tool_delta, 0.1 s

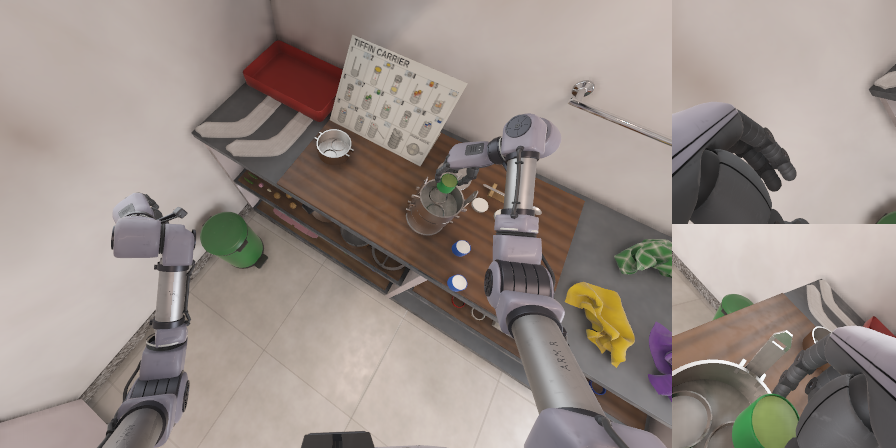R 327 642 388, 0 100 0, -95 0 31, 29, tips 15 16 124, 23 74 126, 5 45 65, -12 42 58, -27 39 53. L -471 621 268, -18 97 18, 68 26 -69, 32, tips 15 -23 124, 23 -71 125, 5 -71 125, -13 -71 121, -33 -71 109. Base. Camera 856, 0 93 36, 100 0 0

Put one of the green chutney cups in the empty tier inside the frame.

R500500505500500501485t501507499i499493499m500500500r500500500l500500500 L500500500500500500499t500500500i500500500m500501500r500500500l500499500 B500500500
